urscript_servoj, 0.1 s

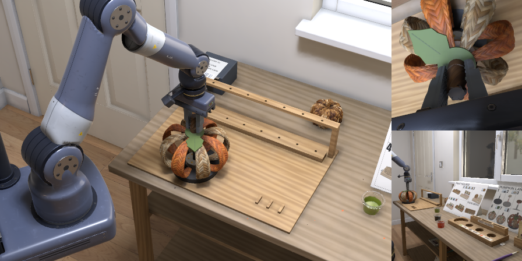R joints -16 37 96 0 47 165, 467 114 910, 0 0 -100, -52 86 0, 24. Torso joints 521. Base. Camera -55 -1100 2115, 29 67 -68, 91 -41 -2
servoj([-0.2735, 0.6498, 1.6702, -0.0027, 0.8195, 2.8720])
rq_move(200)
set_torso([0.521])
set_base([0.000, 0.000, 0.0000])

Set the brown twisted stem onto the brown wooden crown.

servoj([-0.2744, 0.6520, 1.6678, -0.0032, 0.8202, 2.8646])
rq_move(165)
set_base([0.000, 0.000, 0.0005])
